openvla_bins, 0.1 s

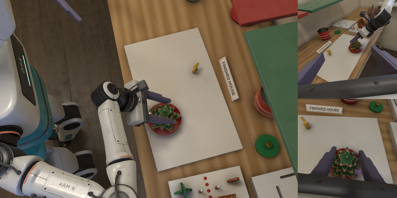R 61 40 1059, 69 19 69, 10 93 -36, 60. L -163 -286 980, 68 73 13, -68 68 -27, 128. Base. Camera 1964, -4 -36 -93

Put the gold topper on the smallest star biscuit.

128 124 124 128 128 126 120 128 128 128 128 128 128 255 128 128 128
